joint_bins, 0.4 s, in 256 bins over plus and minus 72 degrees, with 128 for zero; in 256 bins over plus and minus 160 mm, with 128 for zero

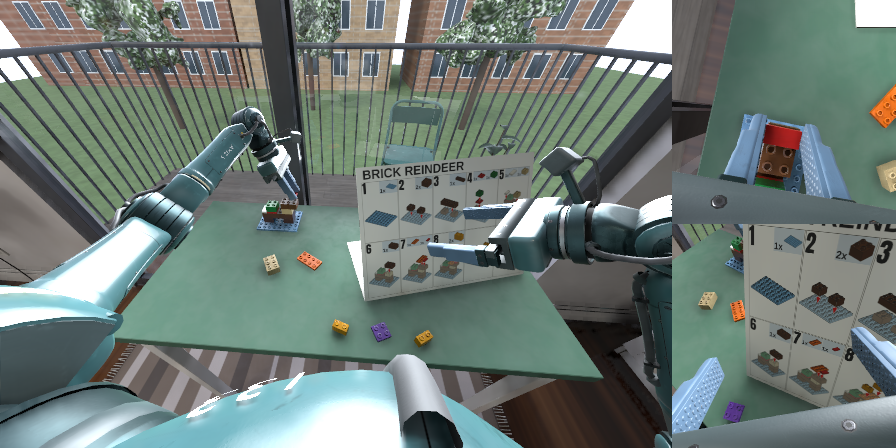R joints 33 32 -15 132 -113 87 -3, 425 -93 227, 45 69 -56, 85 -52 5, 110. L joints 66 33 -37 55 -107 99 -67, 606 295 116, 8 -40 -91, -98 -21 0, 31. Torso joints 288. Base. Camera 110 23 483, 72 21 -67, 28 -96 0

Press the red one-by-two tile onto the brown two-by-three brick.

128 128 128 128 128 128 128 255 127 128 128 128 128 127 127 2 128 128 128 128
